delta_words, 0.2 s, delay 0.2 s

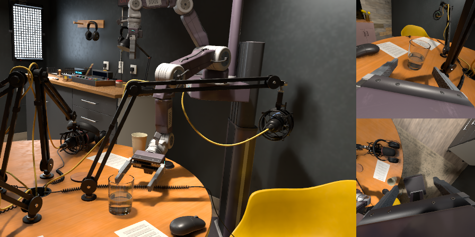R -234 50 1681, 0 100 0, -7 0 100, 110. L -115 437 969, -32 33 -89, -94 0 34, 110. Camera 497, 2 21 98, 100 -7 0

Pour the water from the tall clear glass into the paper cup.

R right 0 L left 11 down 11 near 30
